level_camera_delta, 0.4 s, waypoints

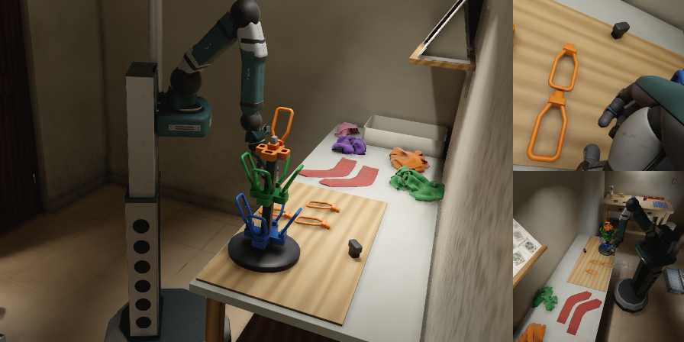R 85 721 1616, -9 95 31, 66 29 -69, 15, tips 17 26 107, 17 68 108, 6 44 74. Base. Camera 1727, 3 39 92, 100 -7 0

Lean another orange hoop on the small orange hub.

R499625545475460477499t500500500i499500500m500500500 B500500500
